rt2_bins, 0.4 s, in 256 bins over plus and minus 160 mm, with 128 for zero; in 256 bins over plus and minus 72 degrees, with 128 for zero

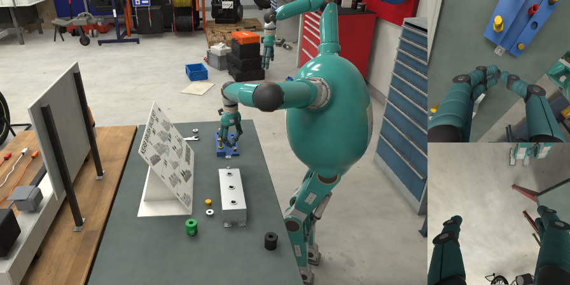R 324 -298 257, 0 0 -100, 0 100 0, 126, tips 0 -75 146, 12 74 147, -12 74 147. L 312 329 93, 0 -1 -100, -59 -81 1, 3, tips 0 11 145, 12 -10 147, -12 -9 146. Base. Camera -147 1553 830, 35 -80 -49, -92 -38 -4

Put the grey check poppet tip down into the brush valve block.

0 128 128 128 128 128 128 0 128 128 128 128 128 128 128 128 128 100 211 133 128 127 176 255 128 128 128 128 128 128 128 128 128 128 128 128
